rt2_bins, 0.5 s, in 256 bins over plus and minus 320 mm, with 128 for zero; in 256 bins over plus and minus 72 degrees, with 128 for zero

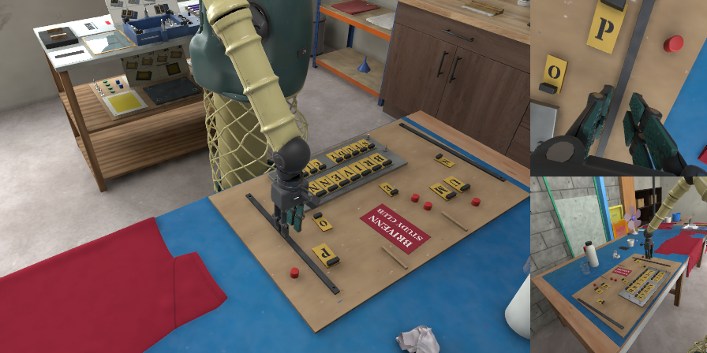R 616 -610 66, 0 0 -100, -28 -96 0, 28. Base. Camera 1056 -1213 845, -50 58 -64, 76 65 0

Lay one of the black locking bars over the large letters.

0 128 128 122 128 128 128 191 128 128 128
